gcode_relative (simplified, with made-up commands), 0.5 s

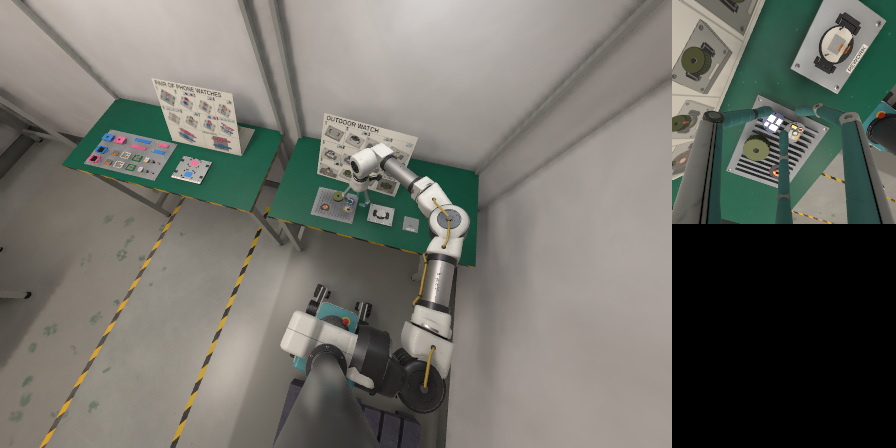R 620 101 805, -1 0 -100, -100 -5 1, 40, tips 0 -27 200, 23 13 200, -23 13 200. Camera 129 16 1763, 33 13 -93, 35 -94 0

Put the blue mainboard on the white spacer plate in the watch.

G91 G1 X0.9 Y15.1 Z-17.5 A-0.1 B0.0 C-1.4 S40.1
